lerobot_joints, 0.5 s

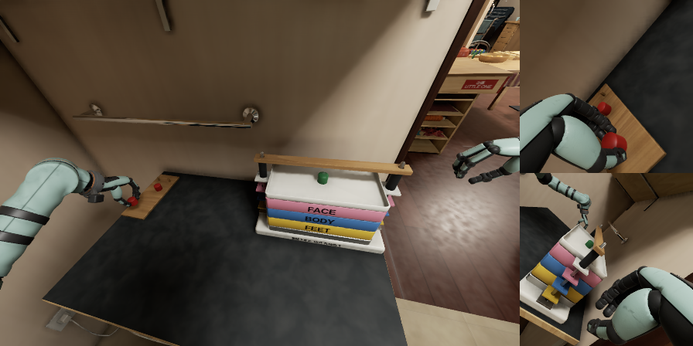R joints 73 64 -24 58 155 -109 -30, 623 -315 197, 5 34 -94, 21 91 35, 14, tips 13 26 105, 18 53 105, 3 53 105. L joints 18 68 19 91 92 -86 22, 527 536 66, 0 1 -100, -100 3 0, 18, tips 13 -24 104, 17 -54 105, 3 -54 106. Torso joints 133. Base. Head 14 24. Camera 233 23 487, 74 22 -64, 23 -97 -7
{"right_j1.pos": 73.2, "right_j2.pos": 63.9, "right_j3.pos": -24.0, "right_j4.pos": 58.2, "right_j5.pos": 155.3, "right_j6.pos": -109.1, "right_j7.pos": -29.7, "right_grip.pos": 17, "right_thumb_x.pos": 13.1, "right_thumb_y.pos": 26.1, "right_thumb_z.pos": 104.5, "right_index_x.pos": 17.6, "right_index_y.pos": 52.6, "right_index_z.pos": 105.3, "right_middle_x.pos": 3.0, "right_middle_y.pos": 52.8, "right_middle_z.pos": 105.4, "left_j1.pos": 18.1, "left_j2.pos": 67.6, "left_j3.pos": 19.0, "left_j4.pos": 91.3, "left_j5.pos": 92.3, "left_j6.pos": -85.9, "left_j7.pos": 21.8, "left_grip.pos": 22, "left_thumb_x.pos": 13.1, "left_thumb_y.pos": -24.1, "left_thumb_z.pos": 104.4, "left_index_x.pos": 17.2, "left_index_y.pos": -54.2, "left_index_z.pos": 105.3, "left_middle_x.pos": 3.5, "left_middle_y.pos": -54.2, "left_middle_z.pos": 105.8, "t1.pos": 132.7, "forward.pos": 0.0, "left.pos": 0.0, "turn_left.pos": 0.0, "pan.pos": 13.9, "tilt.pos": 24.1}

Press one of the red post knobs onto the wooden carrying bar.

{"right_j1.pos": 73.2, "right_j2.pos": 63.8, "right_j3.pos": -24.0, "right_j4.pos": 58.1, "right_j5.pos": 155.2, "right_j6.pos": -109.2, "right_j7.pos": -29.8, "right_grip.pos": 18, "right_thumb_x.pos": 13.1, "right_thumb_y.pos": 26.2, "right_thumb_z.pos": 104.5, "right_index_x.pos": 17.7, "right_index_y.pos": 52.6, "right_index_z.pos": 105.4, "right_middle_x.pos": 2.8, "right_middle_y.pos": 53.3, "right_middle_z.pos": 104.7, "left_j1.pos": 17.7, "left_j2.pos": 73.7, "left_j3.pos": 18.5, "left_j4.pos": 104.0, "left_j5.pos": 98.8, "left_j6.pos": -90.0, "left_j7.pos": 33.3, "left_grip.pos": 3, "left_thumb_x.pos": 14.2, "left_thumb_y.pos": -36.1, "left_thumb_z.pos": 101.4, "left_index_x.pos": 17.6, "left_index_y.pos": -49.1, "left_index_z.pos": 103.8, "left_middle_x.pos": 3.8, "left_middle_y.pos": -49.7, "left_middle_z.pos": 104.0, "t1.pos": 133.1, "forward.pos": 0.0, "left.pos": 0.0, "turn_left.pos": 0.0, "pan.pos": 13.7, "tilt.pos": 24.2}
